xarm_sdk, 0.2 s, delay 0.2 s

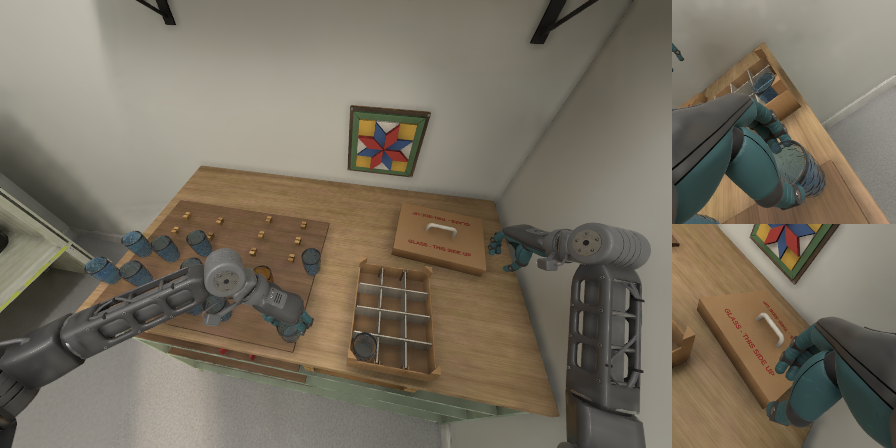R 665 -299 1035, 0 0 -100, 92 40 0, 34, tips 15 22 124, 23 71 125, 6 71 125, -10 41 67. L 408 179 948, 0 0 -100, -5 100 0, 48, tips 15 -13 124, 24 -77 125, 7 -76 125, -10 -40 66. Base. Camera 235 19 1573, 62 16 -76, 24 -97 0
right.set_servo_cartesian([665.0, -299.2, 1034.7, -180.0, 0.1, 113.7])
right.set_gripper_position(301)
right.move_thumb(14.5, 22.0, 124.0)
right.move_index(23.3, 70.9, 125.4)
right.move_middle(6.5, 71.0, 124.9)
right.move_ring(-10.1, 40.5, 66.5)
left.set_servo_cartesian([408.2, 179.0, 948.5, 179.8, -0.1, -177.3])
left.set_gripper_position(427)
left.move_thumb(15.2, -13.2, 124.3)
left.move_index(24.0, -76.5, 125.3)
left.move_middle(6.5, -76.3, 125.1)
left.move_ring(-10.0, -40.1, 65.7)
base.move(0.0, 0.0, 0.0)

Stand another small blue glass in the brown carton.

right.set_servo_cartesian([665.1, -299.5, 1034.9, -180.0, 0.2, 113.7])
right.set_gripper_position(302)
right.move_thumb(14.6, 21.8, 124.0)
right.move_index(23.3, 71.1, 125.4)
right.move_middle(6.4, 71.1, 124.9)
right.move_ring(-10.1, 40.5, 66.6)
left.set_servo_cartesian([413.1, 167.5, 1001.2, 179.8, -0.1, -177.3])
left.set_gripper_position(279)
left.move_thumb(16.2, -28.6, 122.6)
left.move_index(22.7, -67.6, 124.4)
left.move_middle(5.5, -67.5, 123.3)
left.move_ring(-10.0, -40.1, 60.5)
base.move(-0.1, 0.0, 0.0)
